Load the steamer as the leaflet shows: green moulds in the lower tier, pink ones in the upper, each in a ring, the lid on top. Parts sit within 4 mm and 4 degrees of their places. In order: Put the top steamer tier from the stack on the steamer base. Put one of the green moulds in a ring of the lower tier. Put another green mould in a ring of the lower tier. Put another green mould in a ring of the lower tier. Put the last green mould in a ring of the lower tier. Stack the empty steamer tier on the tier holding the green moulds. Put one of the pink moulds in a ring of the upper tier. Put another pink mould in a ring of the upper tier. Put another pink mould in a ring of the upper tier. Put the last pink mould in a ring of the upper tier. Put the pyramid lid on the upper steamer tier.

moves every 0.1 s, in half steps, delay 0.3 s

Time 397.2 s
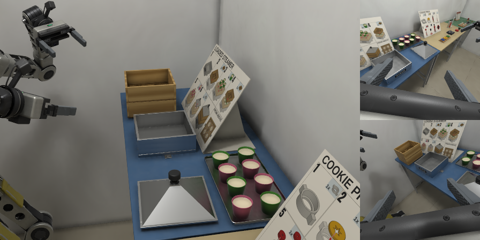C526 R424601469537544582590504457110e374638400 L410593564570537439432509427110e358634633

hold
B504500501
B515500504
B530500508
B544500512
B554501514
B559501515
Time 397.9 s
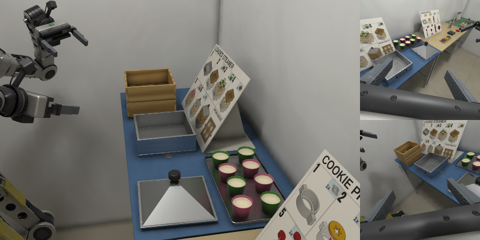C526 R429601471537544582590504458110e381638402 L415593566571537440433509427110e362634635

B560501515
B556501515
B547501513
B535500510
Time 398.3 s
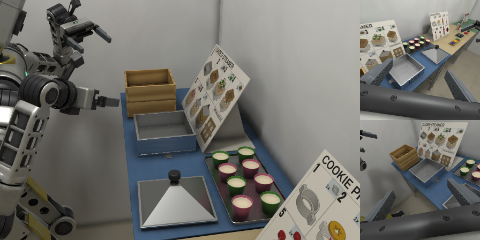C526 R454601484533544584592504462110e409638412 L436593578573537443436509424110e380634644

B520500505
hold
hold
hold
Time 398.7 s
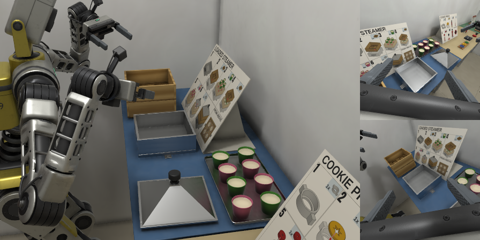C526 R471601493530544585593504465110e427638419 L450593586575537445438509422110e391634650

hold
hold
hold
R516510507505504497500 L505500504500494504500
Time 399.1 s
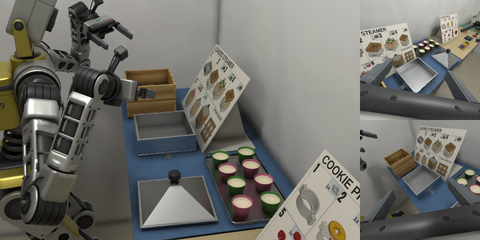C526 R470601492530544585593504464110e427638419 L449593585575537445438509422110e391634650

R535524514511508495500 L511502510501488509500
R556542522517512494500 L517504515502482515500
R572552528521516492500 L519508519503476520500
R582560533519518493500 L520512521503472524500
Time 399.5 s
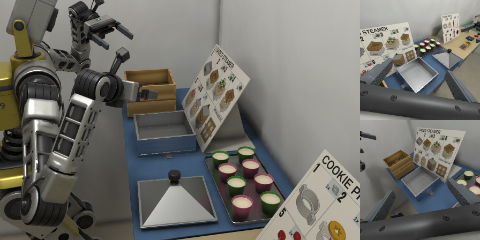C526 R474603494533540585592504462110e425641420 L450593586576540448441507419110e392632651

R587562533514518496494 L521516522503470524492
R590564531509518499500 L522520524503470524500
R592564530503516501496 L522526524503472524492
R592564530496514505500 L521532522502472525500e508466505
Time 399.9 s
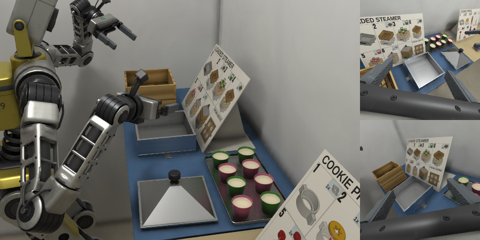C526 R490615500545527585588506452104e421649425 L454596591577553464457501410102e396623653

R592564527491514508495 L519538523502472525488e502462503
R592564527485512510500 L519546523503470524500e499466506
R592564527480510513494 L518558522503470524480e503476501
R591562521475508516500 L517572520503472524500e499490503
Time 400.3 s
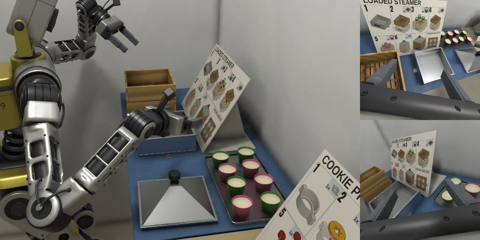C526 R510629506552530580582507443095e429646425 L459602596571567481477497403082e398616653

R588558516473508517494e585488546 L515580521503474524480e498498501
R581554513469506519500e583504564 L515586521504474521500e503510498
R576550516468504520495 L514590519504476521492
R570544513466502521500 L512576516502480518500
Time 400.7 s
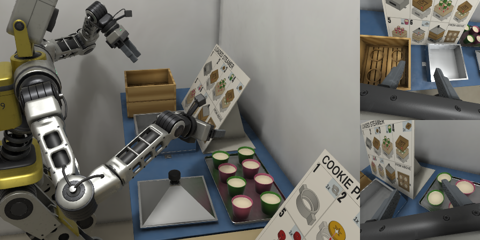C526 R529642511553548570578506438083e447639429 L463617600561580497499497400042e398613653

R564542512466502521493 L509552511500486512500
R557536509468502520500 L503526505501492506500
R549532507469500519500 L501510502
R538522504475500516500
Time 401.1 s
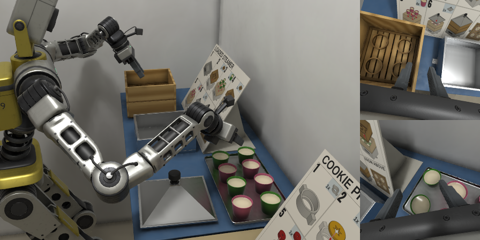C526 R545653515543573554576502435071e464638445 L465633604549587507515500401034e400617652

R525514503483500511500
R513508501492500505500
hold
hold
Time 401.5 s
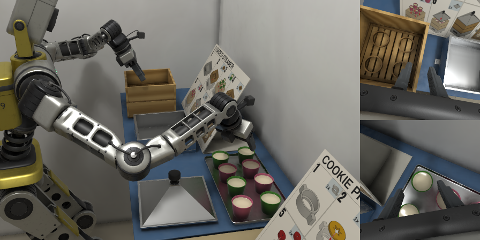C526 R552657516535584542577501436071e473633458 L466634604549587508516500401034e400617652

hold
hold
L507514500
L515530502
L523544502498500501500
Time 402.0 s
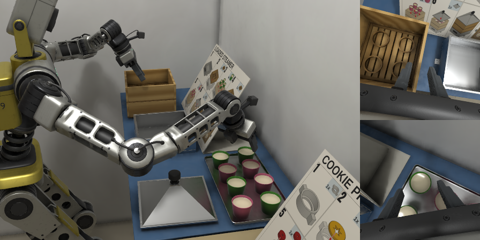C526 R552658516534585541576500436071e474633459 L465634604549587508515500401034e400617652

L528550504
L529554505
L527550505
L521540503
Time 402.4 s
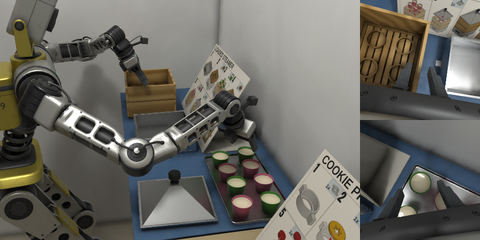C526 R552658516534585541576500436071e474633459 L471644604548587507515500401034e400621651

L515526502
L508514502
hold
hold
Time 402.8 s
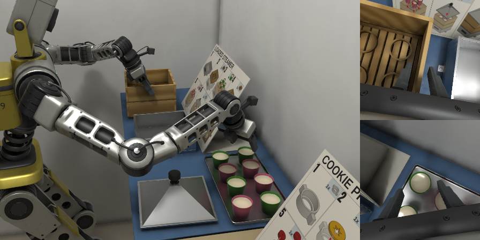C526 R552658516534585541576500436071e474633459 L475651605548587507515500401034e400625650

L499498498500500500466
hold
L500500500
hold
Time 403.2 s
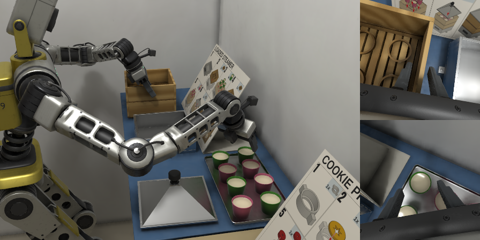C526 R552658516534585541576500436071e474633459 L475651605548587507515500401023e400626650

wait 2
L500484500
L500470500
L500460496502504499500
L497460488502508499500
L495468477503516498500
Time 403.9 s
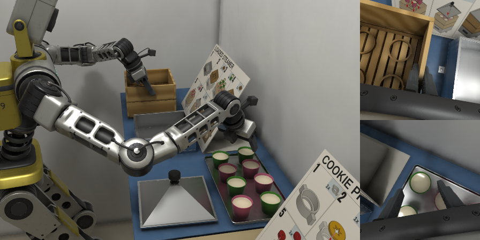C526 R552658516534585541576500436071e474633459 L475650605548587507515499401008e400625650

L492484465504522500500
L490494454503528501500
L489498448503534501500
L488498446503536501500
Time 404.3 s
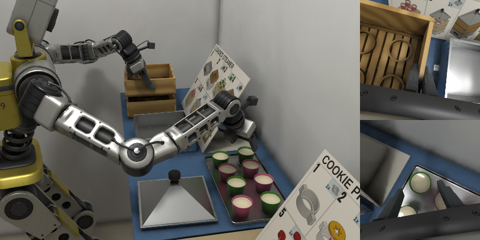C526 R552658516534585541576500436071e474633459 L474643600549587502505499400008e403622649

L486498447503536501500
L486498447502536499500
L487498449502536499500
L485498450502538499500
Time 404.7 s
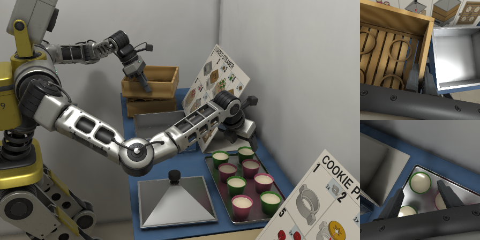C526 R552658516534585541576500436071e474633459 L471643589547587489479499402008e405623648

L487498454502536499500
L489498455502536499500
L489498455503536498500
L489498455503536498500
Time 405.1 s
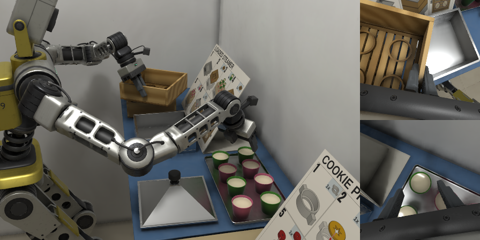C526 R552658516534585541576500436071e474633459 L469643580544587478456499410008e407624646

L490498457502536499500
L491498459502536499500
L492498460501536497500
L492496460501536497500
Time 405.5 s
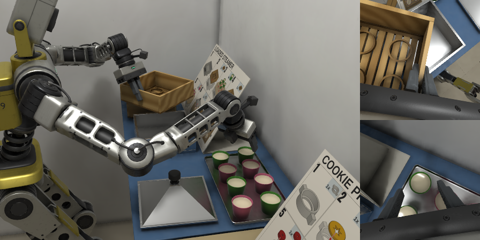C526 R552658516534585541576500436071e474633459 L466643570536587467433500426008e411625643

L493498462502536499500
L493498462501536497500
L494498464501536497500
L495498465501534497500
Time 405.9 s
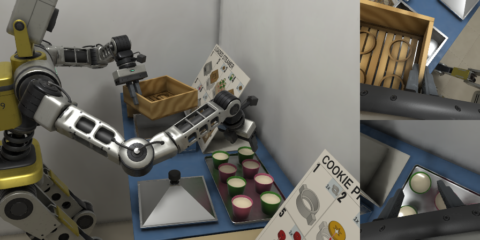C526 R552658516534585541576500436071e474633459 L464643561526587458416499447008e416625639

L497498469502530496500
L500502477502524496500
L501504483501518497500
L501514490499510498500
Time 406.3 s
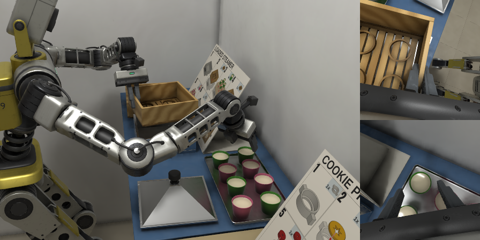C526 R552658516534585541576500436071e474633459 L463643553514587453404500471008e421625634

L500520496
L498516501501500497500
hold
hold
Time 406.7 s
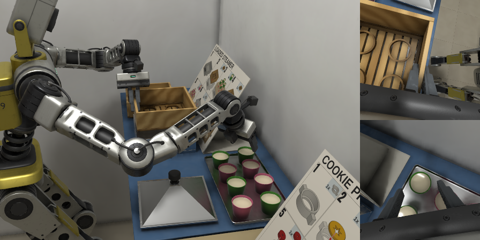C526 R552658516534585541576500436071e474633459 L463646550509587452402500482008e422627632

hold
L502508499499502498500
L502518499
L500522500501502497500
L501518502
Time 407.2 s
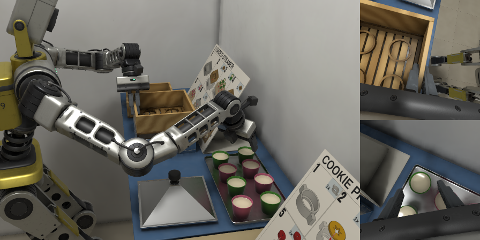C526 R552658516534585541576500436071e474633459 L463647550509587452402500482008e421627632

L500510500
L500506500500500500526
hold
hold
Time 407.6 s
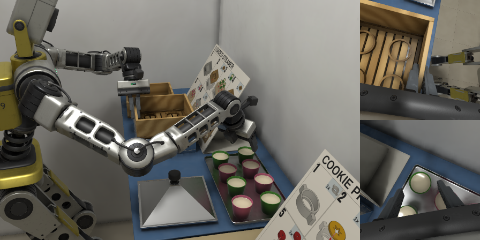C526 R552658516534585541576500436071e474633459 L463652550509587452401500483008e420630632

hold
hold
hold
R505516504 L500480500
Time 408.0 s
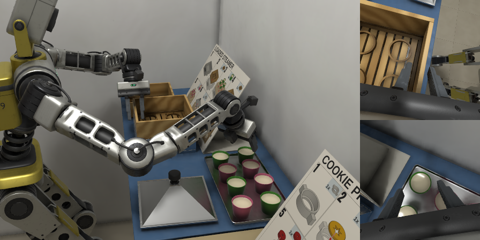C526 R552658516534585541576500436071e474633459 L463652550509587451401501483034e420630632

R509532511498500501500 L500460500
R513546518 L500446504500498500500
R517546520 L497444511499492503500
R516540518 L494454520500482500500
R511528514499500498482 L492472529500474500500
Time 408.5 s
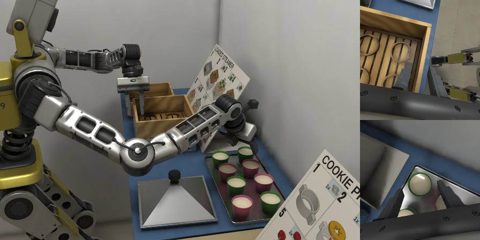C526 R554664518534585540576500436071e474634462 L463645550509587451402500482034e422626632

R504514507 L490488537500468500500
L491496541500464500500
L491502541500464500500
R500504500500500500497 L490502544501464502500
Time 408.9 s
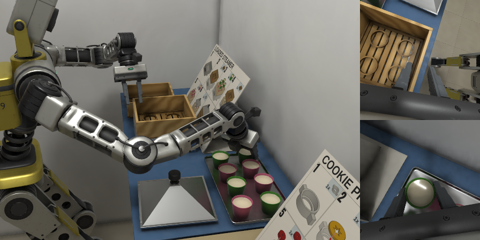C526 R557670521534585540577500436055e475635466 L462638556517587454406500466034e419622637

L490500544501462502500
L490500544500462500500
L490502544500464500500
L491502546500464500500
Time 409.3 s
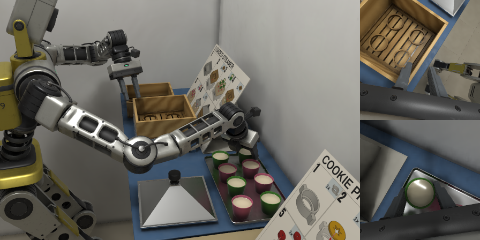C526 R557670521534585541577500436055e475635465 L459638565529587460419500441034e411622644

L494504544500462500500
L495506545501462502500
L498508546501464502500
L500510545500464500500
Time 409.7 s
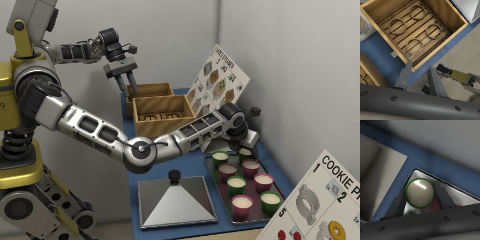C526 R557670521534585541577500436055e475635465 L457639576540587471441500419034e404621649

L504512545500464500500
L507514545501462502500
L510518546501462502500
L511520545500464500500
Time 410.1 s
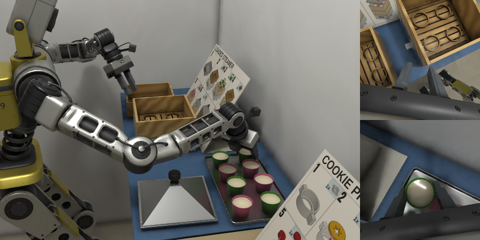C526 R557670521534585541577500436055e475635465 L457641584546587481461500408034e398621652

L515522547500464500500
L520526547500464500500
L525528543502464499500
L525528541501466502500
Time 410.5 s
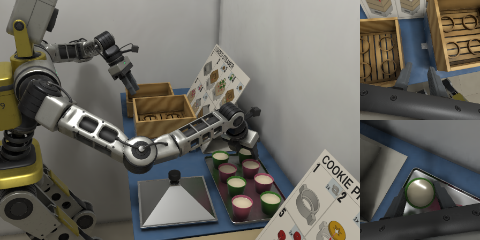C526 R557670521534585541577500436055e475635465 L460645594549587494488499401034e395622653

L521522529501476502500
L515514521500484500500
hold
L502502503
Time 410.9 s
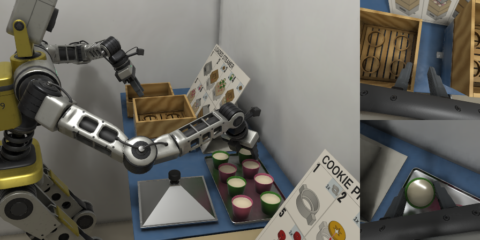C526 R557670521534585541577500436055e475635465 L465650602548587505511500401034e395625652

hold
hold
R500486500
R500464500
R498436501
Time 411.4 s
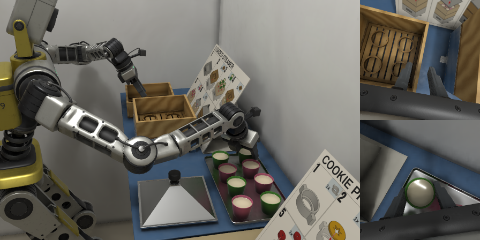C526 R557670521534585541577500436055e475635465 L466651604548587507515500401034e395625652

R489422502
R468418506
R445420511
R427424515500498500500e495496477
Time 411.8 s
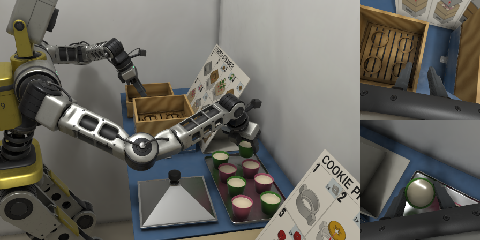C526 R556658521534585540577500436055e476631465 L466651604548587507514500401034e395625652

R418428520
R413436531499496503500
R412444544
R413458561500496500500
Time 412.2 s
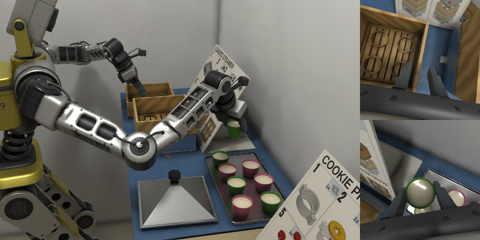C526 R542642524534585540577499436055e476630460 L466651604548587507514500401034e395625652

R416472574500496500500
R422486582501496502500
R428494588501496502500
R430500591500496500500
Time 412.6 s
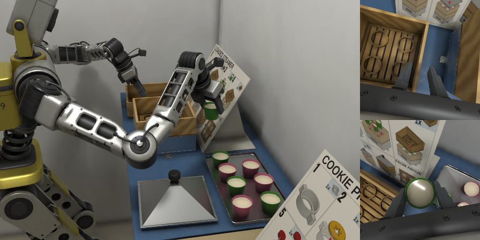C526 R524633536533585541579499438055e477628463 L466651604548587507514500401034e395625652

R430500591500496500500e508506573
R430500588500496500500e503508576
R433502582500496500500e504496563
R449518565501496502500e503492538 L500502500
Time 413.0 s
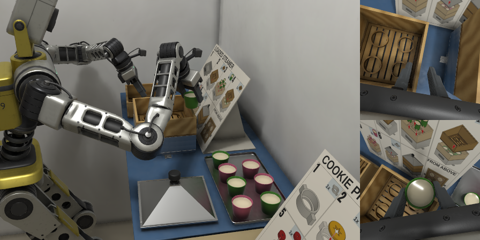C526 R509632555532585542580499440055e479629476 L466651604548587507514500401034e395625652

R465534546e498502520
R482550523
R491558508
R497554499
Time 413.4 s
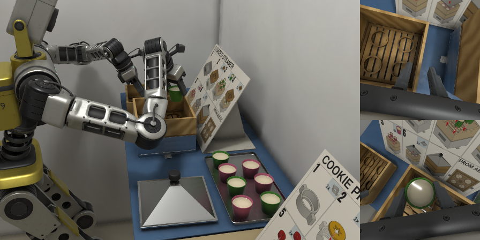C526 R498636570530585543581500442055e480629486 L466651604548587507514500401034e395625652

R499542498
R500522500
R500508500
hold
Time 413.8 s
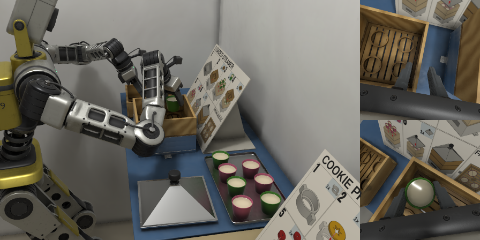C526 R496647571530585543582500442055e478635484 L466651604548587507514500401034e395625652

hold
R499510498
R499522498
R499526498
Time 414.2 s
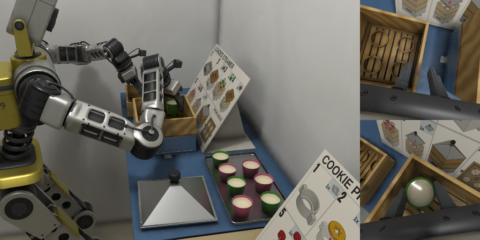C526 R496648571530585543582500442055e477635483 L466651604548587507514500401034e395625652

R500520500
R500512500
R500506500499500498508
hold
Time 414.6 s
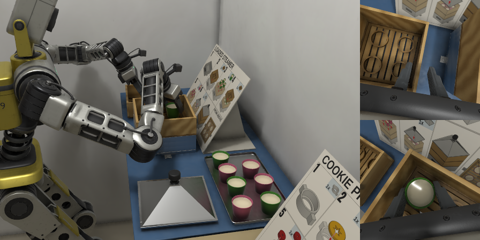C526 R496652570530585543582500442055e476637482 L466651604548587507514500401034e395625652

hold
hold
R500480500
R502458499
R502438496
